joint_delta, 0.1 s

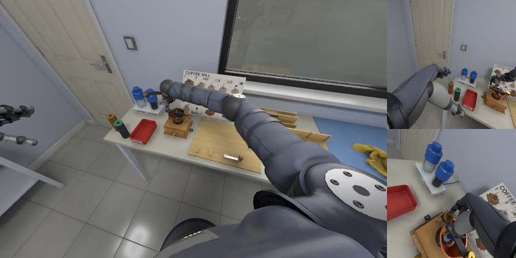R joints 75 18 -80 55 46 -62 54, 745 -138 163, 0 0 -100, 99 -15 0, 10, tips 16 29 124, 16 64 125, 7 45 63, -10 43 56, -22 42 51. L joints 21 55 9 115 79 -62 39, 542 296 401, 28 -70 -65, -95 -12 -28, 96, tips 15 12 123, 21 -106 124, 4 -106 125, -13 -107 122, -28 -104 102. Torso joints 783. Base. Head -24 49. Camera 122 -32 672, 60 -27 -75, -41 -91 0

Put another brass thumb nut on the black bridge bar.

R499500500500498501501490t501511497i502489497m500500500r500500500l501499501 L499500501501500500500500 B500500500
